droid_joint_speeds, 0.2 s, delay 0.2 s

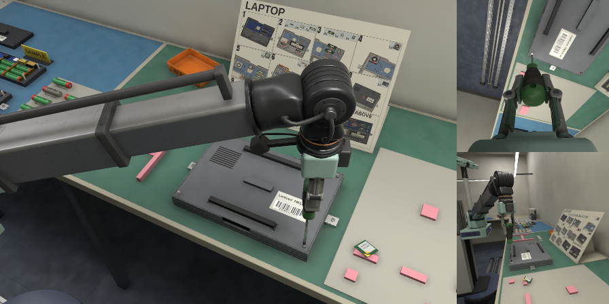R joints 65 103 187 187 0 -103 2, 394 -736 206, 0 0 -100, 92 39 0, 31. Torso joints 577. Base. Camera -59 -847 820, 58 35 -74, 46 -88 -6

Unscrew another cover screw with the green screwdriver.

[0.01, 0.00, 0.001, 0.001, 0.00, -0.01, 2.23, 0.77, 0.000, 0.000, 0.000, 0.00]
